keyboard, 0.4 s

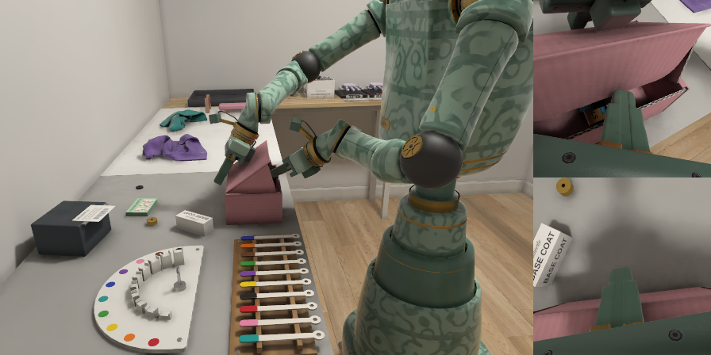R -131 390 974, -51 85 -12, -10 7 99, 0. L 17 373 973, -71 54 46, 53 -2 85, 0. Base. Camera 468, -1 37 93, 100 2 0

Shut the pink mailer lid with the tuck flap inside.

R> a1 r2 j6 z2 L> z3
